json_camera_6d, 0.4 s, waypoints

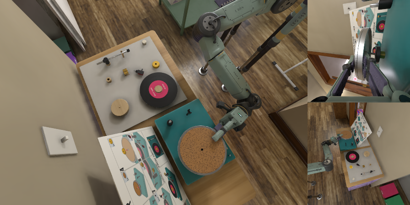R 220 127 551, -75 52 -41, -17 44 88, 18. Base. Camera 683, -4 -29 -96
{"arm": {"position": [0.220, 0.127, 0.551], "rotation": [-0.633, -0.735, 0.244, -0.172, 0.440, 0.881], "gripper": 0.018}, "base": [0.000, 0.000, 0.000]}

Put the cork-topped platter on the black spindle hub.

{"arm": {"position": [0.219, 0.128, 0.559], "rotation": [-0.626, -0.740, 0.245, -0.173, 0.439, 0.882], "gripper": 0.000}, "base": [0.000, 0.000, 0.000]}
